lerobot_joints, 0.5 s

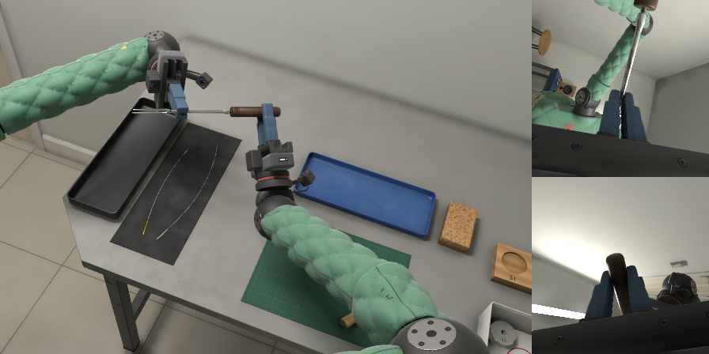R joints -52 116 23 109 110 66 90, 835 -467 251, 82 29 49, 38 36 -85, 18. L joints 79 -7 -72 45 -12 102 18, 770 -320 283, -88 -45 15, 22 -10 97, 5. Torso joints 561. Camera 55 -527 1018, 63 3 -78, 16 -98 9
{"right_j1.pos": -51.8, "right_j2.pos": 116.3, "right_j3.pos": 23.0, "right_j4.pos": 109.0, "right_j5.pos": 109.6, "right_j6.pos": 65.6, "right_j7.pos": 89.5, "right_grip.pos": 17, "left_j1.pos": 79.4, "left_j2.pos": -7.3, "left_j3.pos": -71.8, "left_j4.pos": 45.5, "left_j5.pos": -11.7, "left_j6.pos": 101.8, "left_j7.pos": 18.4, "left_grip.pos": 4, "t1.pos": 561.5}

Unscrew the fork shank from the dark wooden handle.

{"right_j1.pos": -51.9, "right_j2.pos": 116.4, "right_j3.pos": 23.1, "right_j4.pos": 109.0, "right_j5.pos": 109.7, "right_j6.pos": 65.8, "right_j7.pos": 89.5, "right_grip.pos": 0, "left_j1.pos": 73.7, "left_j2.pos": -6.3, "left_j3.pos": -68.8, "left_j4.pos": 49.4, "left_j5.pos": -3.0, "left_j6.pos": 95.5, "left_j7.pos": 20.4, "left_grip.pos": 22, "t1.pos": 561.0}
